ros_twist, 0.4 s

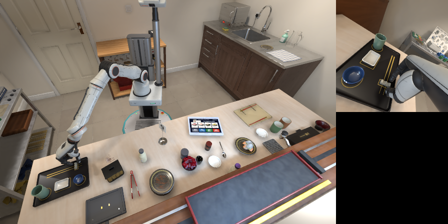R 718 -396 28, 6 7 -100, 29 -96 -5, 10, tips 20 43 176, 22 89 178, 9 61 95, -14 59 84, -31 57 76. Base. Camera 1184 226 985, -70 1 -72, 2 100 0

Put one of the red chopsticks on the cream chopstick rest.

twist: {linear: {x: 0.000, y: 0.002, z: 0.035}, angular: {x: 0.00, y: 0.00, z: 0.00}}
gripper: {position: 0.012}
thumb: {thumb_x: 0.000, thumb_y: 0.000, thumb_z: 0.000}
index: {index_x: 0.000, index_y: 0.000, index_z: 0.000}
middle: {middle_x: -0.002, middle_y: 0.003, middle_z: 0.013}
ring: {ring_x: 0.001, ring_y: -0.005, ring_z: 0.018}
little: {little_x: 0.001, little_y: -0.004, little_z: 0.017}
cmd_vel: {linear: {x: 0.000, y: 0.000}, angular: {z: 0.000}}
